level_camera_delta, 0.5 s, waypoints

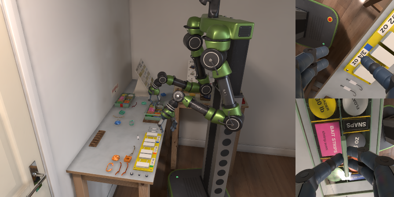R 50 797 1599, 6 100 -1, 98 -6 -19, 2, tips 0 -9 145, 12 10 146, -12 10 146. L 121 796 1228, 0 100 0, -95 0 -32, 52, tips 0 35 145, 12 -34 147, -12 -34 147. Base. Camera 893, 0 42 91, 100 1 0

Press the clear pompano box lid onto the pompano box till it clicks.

R501501502500500500498t500519491i500483492m500485493 L499500500500500500501t500500500i500500500m500500500 B500500500
